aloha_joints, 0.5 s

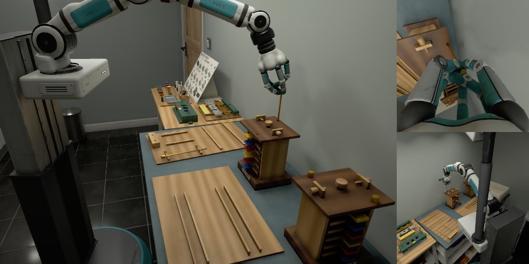R joints 0 56 55 -8 45 52, 871 -21 338, 41 -9 -91, 60 -72 34, 14, tips 0 -15 145, 12 -5 149, -10 -13 117, -8 10 149, -15 -5 145. Torso joints 927. Base. Camera 592 -1014 647, -2 90 -44, 100 2 -1
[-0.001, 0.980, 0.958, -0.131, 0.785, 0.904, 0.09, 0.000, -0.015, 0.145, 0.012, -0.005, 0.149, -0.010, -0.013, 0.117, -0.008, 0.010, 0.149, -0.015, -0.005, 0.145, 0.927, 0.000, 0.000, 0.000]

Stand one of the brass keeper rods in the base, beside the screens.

[-0.002, 1.064, 0.979, -0.148, 0.679, 0.927, 0.00, 0.000, -0.012, 0.144, -0.005, 0.003, 0.138, -0.010, -0.014, 0.117, 0.006, -0.005, 0.137, -0.014, -0.005, 0.145, 0.927, 0.000, 0.000, 0.000]
